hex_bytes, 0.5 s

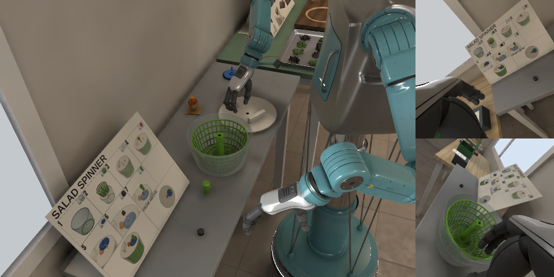R 58 846 1120, -1 100 0, -75 0 -66, 42, tips 15 19 125, 24 75 126, 6 76 125. L 104 719 521, 0 100 0, 100 0 -6, 96, tips 15 12 123, 21 -106 124, 4 -106 125. Base. Camera 1006, -4 66 75, 100 6 0

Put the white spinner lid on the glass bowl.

7945BA8117FC80F382916800800800800800800800800800800800800800800800000800800800800800800800800800800800800
